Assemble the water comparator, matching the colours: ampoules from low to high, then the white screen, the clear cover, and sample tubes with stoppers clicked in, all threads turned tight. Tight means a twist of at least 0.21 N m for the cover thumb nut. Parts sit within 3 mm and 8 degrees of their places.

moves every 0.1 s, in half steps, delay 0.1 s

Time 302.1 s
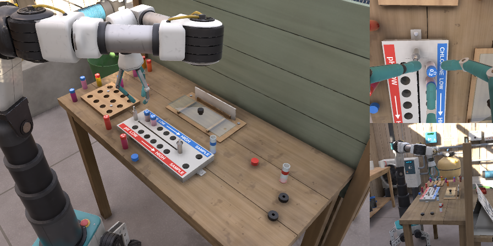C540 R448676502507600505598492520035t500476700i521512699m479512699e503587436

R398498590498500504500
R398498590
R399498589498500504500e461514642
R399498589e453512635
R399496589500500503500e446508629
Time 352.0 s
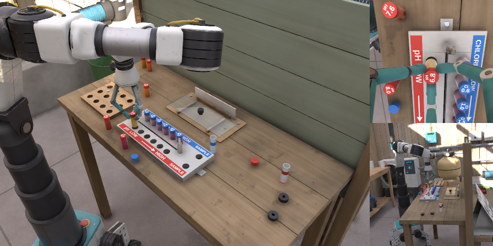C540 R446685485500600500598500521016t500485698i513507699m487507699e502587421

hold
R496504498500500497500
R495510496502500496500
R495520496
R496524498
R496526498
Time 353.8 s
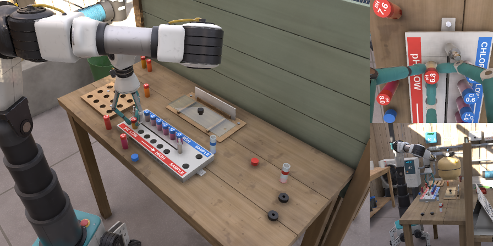C540 R446692485502600501598498521019t500484699i514508700m486508700e502588424

R496474498t500498500i501501499m499501499
R497452502t500498500i502501500m498501500
R496426521t500494500i506503500m494503500
R496414546499504498500i505503500
R496430582500510497500i504502500
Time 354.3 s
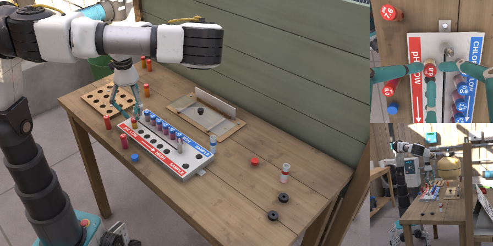C540 R446681488502600501598498520032t500477699i519511699m481511699e502586424

R495458611502518496500i502501500
R494484629505522496500e501492616
R493494635505524496500
R493498637505522496500t500499501
R493498637506522498500
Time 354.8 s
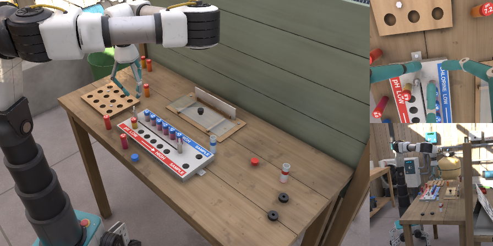C540 R446676511504600502600496507035t500476699i521512699m480512699e502585444

R493498637508520497500
R495496636508520497500
R493496635508520497500e467502597
R495498636506522498500e463500595
R495498636508522497500e457500594
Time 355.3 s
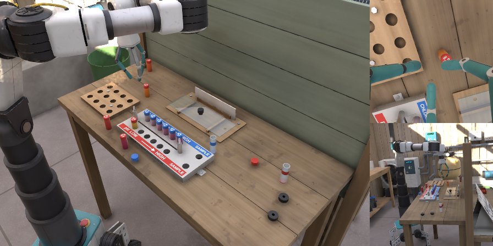C540 R445676541506600504599494492035t500475700i521512699m480512699e497586469

R495498636508520497500
R495496636508520497500
R493496635508520497500
R493498635508520497500
R492498636509520498500
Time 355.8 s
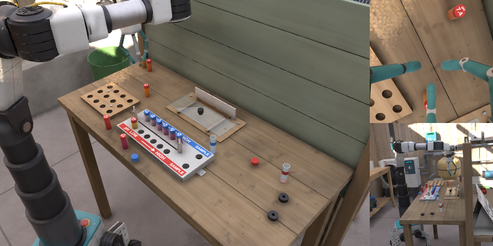C540 R445676570509599507597493476035t500475700i521512699m480512699e486586490

R495498636509522498500
R494500632509522498500
R496518615508518497500
R494536591506514498500
R497546555
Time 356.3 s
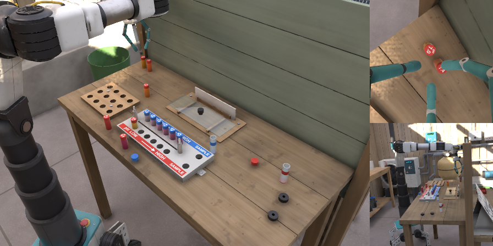C540 R444678598511599509592493462035t500475700i521512699m480512699e469589508

R498542527
R498526507
R499512498
R499500498
hold
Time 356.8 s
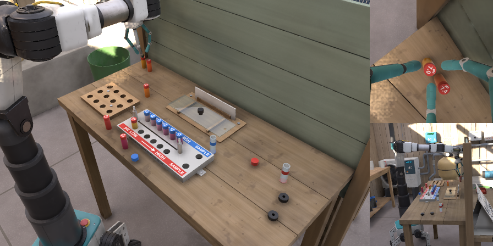C540 R444685604512599510591494459035t500475700i521512699m480512699e462594513

hold
R498506497
R498518497
R498532497
R498538497
R498534497
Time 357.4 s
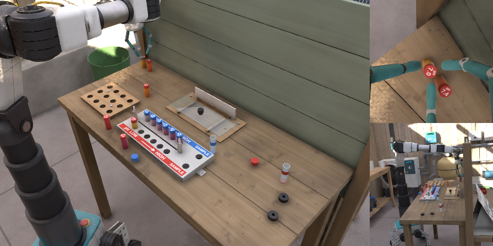C540 R444689604512599510591493459035t500475700i521512699m480512699e462596513

R496524498
hold
R497504500
hold
Rt500503500i498499501m502499501
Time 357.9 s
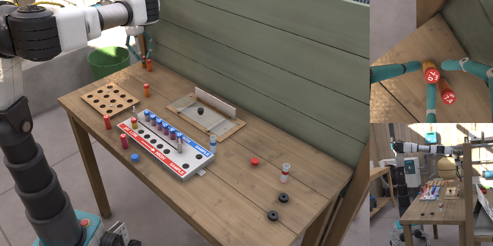C540 R444693604512599511591493459035t500475700i521512699m480512699e461598513

Rt500509500i493496501m506496501
Rt500506500i491495500m504498500
Rt500506500i494497500m505497500
Rt500503499i496498499m505498499
Rt500508497i492495496m510494496
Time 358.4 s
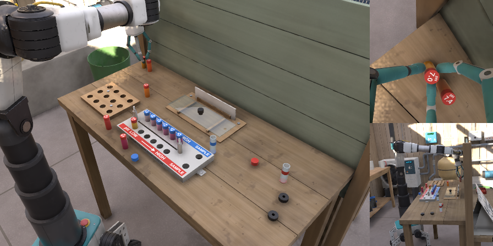C540 R444693604512599511591494459020t500484700i514508700m485509700e461598513

Rt500512496i486492494m515491494
Rt500512496i485492494m515491494
R498492497m515491494
R498474497i486491494m516490494
R498448497
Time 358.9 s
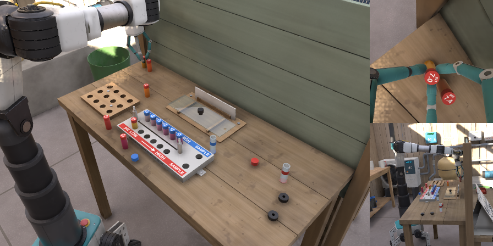C540 R444693604512599511591493459016t500485699i512507699m487508699e461598513

R496412498t500512496i485491494
R498382497m516490493
R499366488m517489493
R499366473
R500388439498492501500e554440458
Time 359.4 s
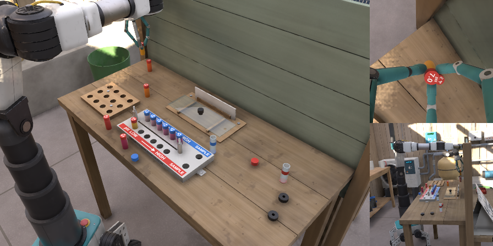C540 R444670602512599511591494459016t500485699i512507699m487508699e466586511

R505416405496486501500
R508452377496480501500
R508476364496480501500
R506494358496480501500
R506498358494480502500
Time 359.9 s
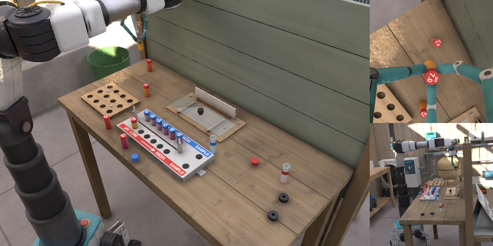C540 R446659578510599511595493471016t500485699i512507699m487508699e483579493

R506500358494480502500
R506498358494480502500
R506498358494480502500e553500393
R506498358494480502500e548496386
R506498358494480502500
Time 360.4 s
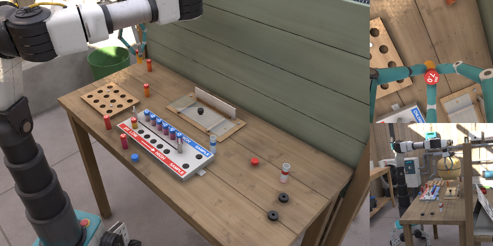C540 R448659551508599510599494484016t500485699i512507699m487508699e494580476

R506500358494480502500
R506498358494480502500
R506498358494480502500
R506496358494480502500
R507496360497480502500
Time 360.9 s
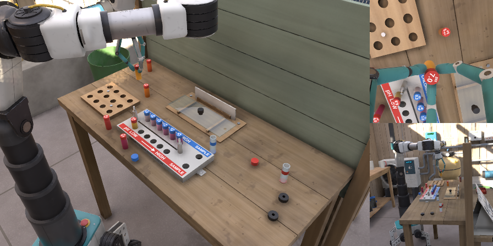C540 R450659518505600508600495501016t500485699i512507699m487508699e502581444

R507498360497480502500
R507500360495480504500
R506506361494478502500
R505518369494476502500
R503552394
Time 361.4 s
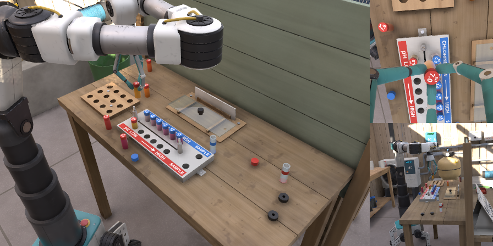C540 R452660488502600506599497517016t500485699i512507699m487508699e500583411

R501586420
R500608457e482510454
R498610481
R498590497
R497562500
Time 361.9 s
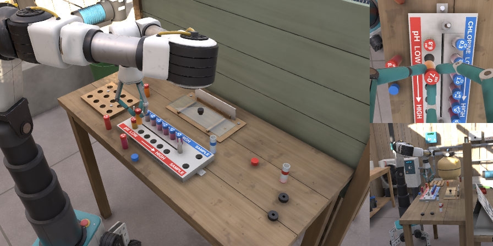C540 R452679478501600505598498521016t500485699i512507699m487508699e497585401

R497532500
R496512498500498500500
hold
hold
hold
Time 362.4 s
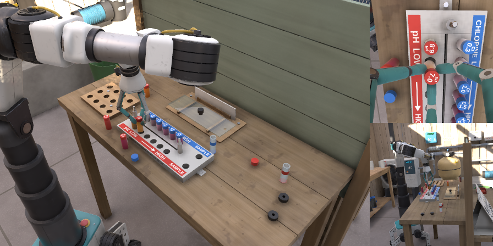C540 R452685478501600505598498521016t500485699i512507699m487508699e498586404

R496498501503500498500
R496500501505500496500
R493504501506500495500
R493508501508502494500
R494516499
R494524499503500498500m517488492
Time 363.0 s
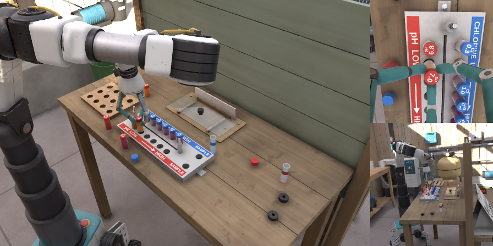C540 R452686478504600509598494521016t500485699i512507699m487508699e498586404

R497528500
R497526500
R497516500
hold
hold
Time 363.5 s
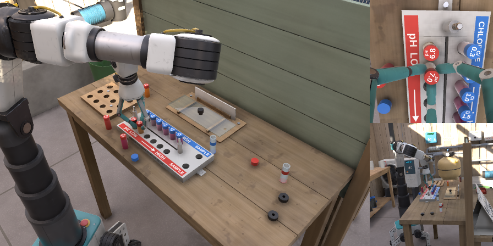C540 R452692478504599509598494521016t500485699i512507699m487508699e499586407

hold
Rt500509497i489493496m513491495
R497496500t500503499i496498499m504497499
Rt500499500i500501500m499500500
R497492500t500499500i501501500m499501500
R497476500t500498500i502501500m499501500
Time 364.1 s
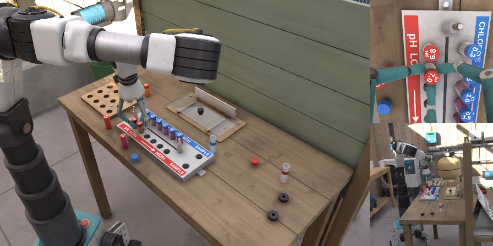C540 R452691478504599509598494521020t500483699i513508699m485509699e499586407

R497454500t500498500i502501500m499501500
R497426510t500495500i505503500m496502500
R498410527t500494500i506503500m495503500
R499426564498500501500
R498458598495500504500i503501500e529500602
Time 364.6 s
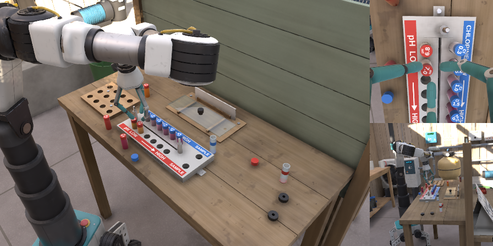C540 R452678483504599509598494521033t500477699i520512699m480512700e498585406

R499484625494500502500e532498642
R501496634494500502500e521492651
R501498634494500502500e511494641
R498496631
R498496631496500501500
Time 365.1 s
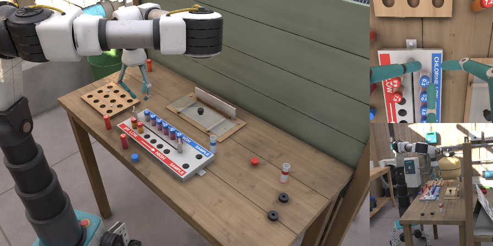C540 R452676510502600504598497521035t500476699i521512699m479512700e503584438

R498498631496500501500
R499498632497500502500
R500502627497500502500e475502608
R498518605498500501500
R499538577498500501500
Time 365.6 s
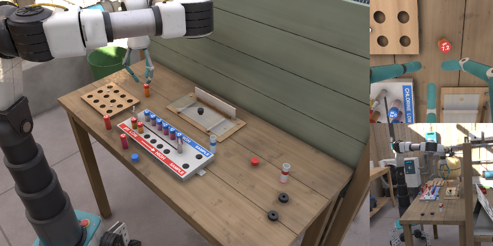C540 R453677537500600500598500521035t500476699i521512699m479512700e499585464

R498546542
R498540517
R498524504
R497510500
hold
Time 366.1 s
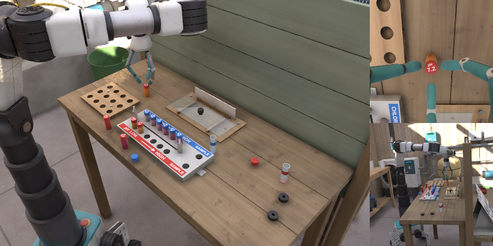C540 R453685543500600500598500521035t500476699i521512699m479512700e497588469

hold
R498498497
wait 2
R496508498
R496518498
R496532498
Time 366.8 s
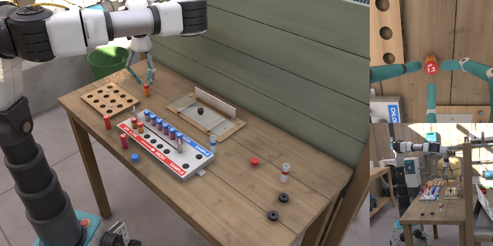C540 R453686542500600500598500521035t500476699i521512699m479512700e497589469

R496538498
R499534498
R499524498
R499512498
hold
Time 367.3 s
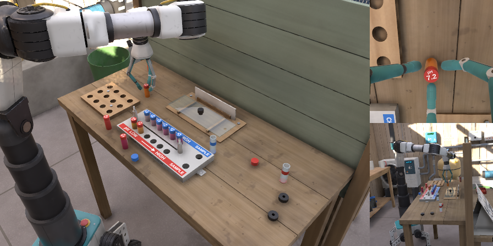C540 R453693542500600500598500521035t500476699i521512699m479512700e496591470

hold
Rt500502500i498499500m502498500
Rt500507500i493496500m504497500
Rt500509500i491495500m504497500
Rt500504500i496498500m505498500
Rt500503500i497498500m505498500
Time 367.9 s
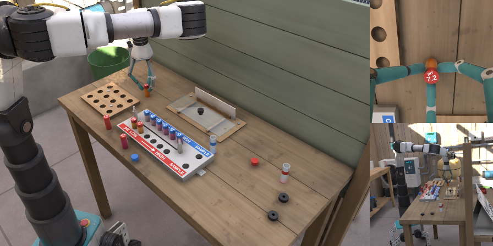C540 R453693542500600500598500521021t500484699i514509700m484509700e496592470

Rt500502500i497498499m502499499
Rt500506498i492495497m506496497
Rt500509497i488493496m510494496
R497494500i488492496m510494496
R497476500m511494496
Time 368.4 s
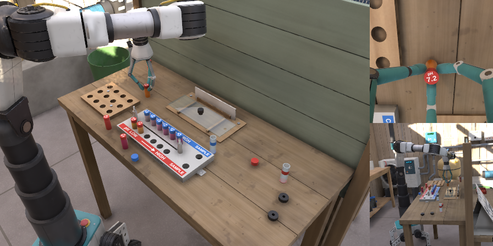C540 R453693542500600500598500521017t500485699i512508699m486508699e496592470

R497450500t500509497i489492495
R496412498i488492495e507462487
R498384497
R496364498m512493496
R498364491t500510497i487491495
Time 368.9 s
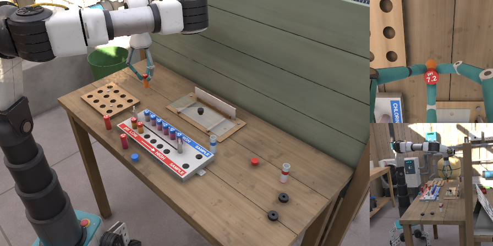C540 R453675542500600501598500521017t500485699i512508699m487508699e497584468

R499386460
R503418422i487491494m513493495
R505454387t500511496i486491494
R508480367m513492495
R507494360t500512496i485490494m514492495
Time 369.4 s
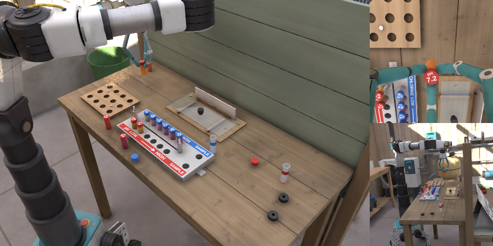C540 R454659526500600501598500521016t500486698i512508699m487508699e502580451

R507498360i485490493m515491494
R507498360
R509498359
R506498358
R506498358
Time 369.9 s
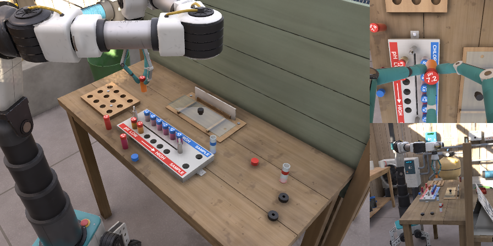C540 R456659499500600501598500521016t500486698i512508699m487508699e503582427

R506502361e450520326
R506512368e436522330
R504550401e443520372
R501588443e466508430
R497614477e489502483
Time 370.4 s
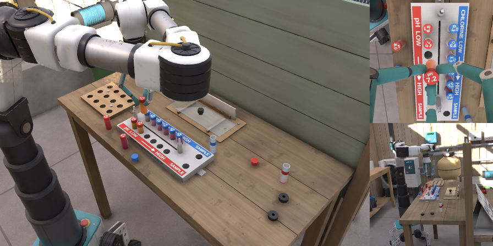C540 R458666472500600501598500521016t500486698i512508699m487508699e492586391

R498616494e504500512
R499590498
R499562498
R497532500
hold
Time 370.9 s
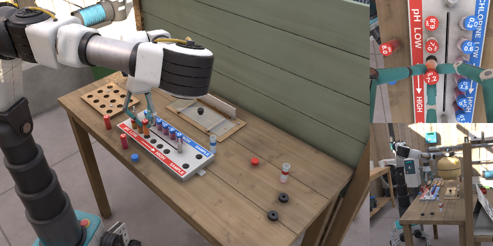C540 R458685471500600500598500521016t500486698i512508699m487508699e494586394

hold
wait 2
R497504502
R495514504
R495522504
R497526502
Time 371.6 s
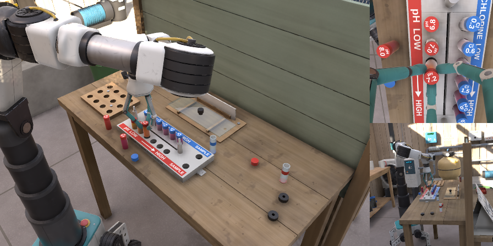C540 R458687471500600500598500521016t500486698i512508699m487508699e495586396

R497524500
R497520500
R497512500
R497506500
hold
